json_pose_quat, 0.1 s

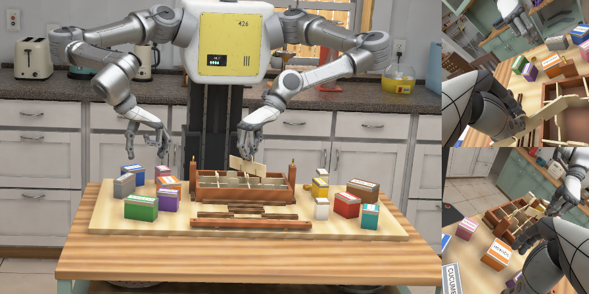R 604 -322 161, -1 0 -100, -16 99 0, 68, tips 12 9 134, 26 93 136, 7 93 136, -11 43 71. L 628 -33 161, 7 -4 -100, -44 90 -7, 0, tips 17 -42 134, 25 -57 136, 7 -57 135, -11 -46 60. Base. Camera 2474 -484 715, -94 19 -27, 18 98 5
{"right": {"position": [0.604, -0.322, 0.161], "rotation": [0.003, 0.082, -0.997, -0.001], "gripper": 0.068, "thumb": [0.012, 0.009, 0.134], "index": [0.026, 0.093, 0.136], "middle": [0.007, 0.093, 0.136], "ring": [-0.011, 0.043, 0.071]}, "left": {"position": [0.628, -0.033, 0.161], "rotation": [0.029, -0.225, 0.973, -0.029], "gripper": 0.000, "thumb": [0.017, -0.042, 0.134], "index": [0.025, -0.057, 0.136], "middle": [0.007, -0.057, 0.135], "ring": [-0.011, -0.046, 0.060]}, "base": [0.000, 0.000, 0.000]}

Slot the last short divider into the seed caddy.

{"right": {"index": [0.025, 0.093, 0.136], "middle": [0.007, 0.094, 0.136]}, "left": {"position": [0.609, -0.015, 0.160], "rotation": [0.027, -0.140, 0.989, -0.026], "thumb": [0.017, -0.060, 0.127], "index": [0.023, -0.047, 0.132], "middle": [0.006, -0.050, 0.131]}}
